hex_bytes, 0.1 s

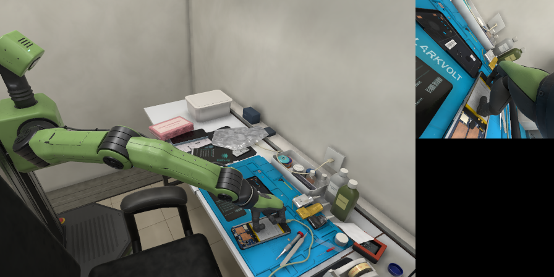R 180 635 472, 22 94 -27, 90 -9 42, 20, tips 16 22 106, 17 71 108, 6 44 74, -10 40 67. Camera 1393, 0 56 83, 100 1 0

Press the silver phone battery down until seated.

8127FA808800800800C848087FE80C800800800800800800800800800
